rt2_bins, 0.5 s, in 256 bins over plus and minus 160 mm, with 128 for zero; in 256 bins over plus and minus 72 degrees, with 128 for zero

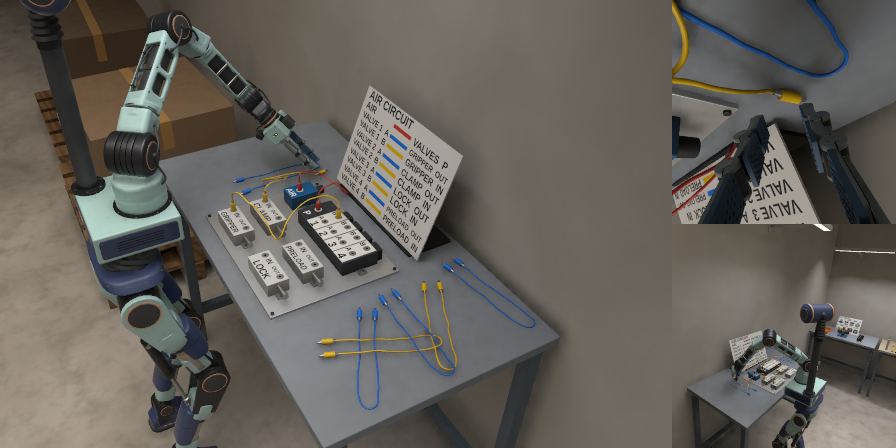R 601 156 50, 55 -41 -73, 59 81 0, 36. Base. Camera -188 -1448 1161, 38 70 -61, 88 -48 1

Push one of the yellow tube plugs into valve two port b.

0 141 124 108 130 130 156 187 128 128 128
